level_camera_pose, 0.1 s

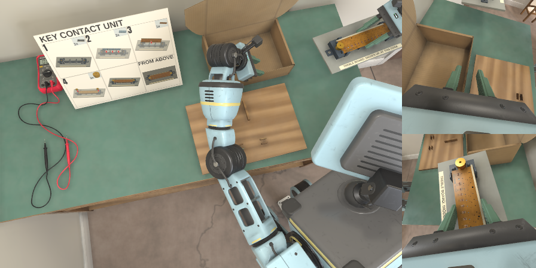R 583 891 573, -61 76 -24, -37 -1 93, 53. L 205 903 465, 65 73 20, 26 4 -96, 36. Base. Camera 1049, 1 97 24, 100 -1 0
R646723393439576476463499593053 L551726366565573520526504404036 B500500500

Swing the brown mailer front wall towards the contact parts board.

R646721393438575476463498593043 L551725366565573520526504404036
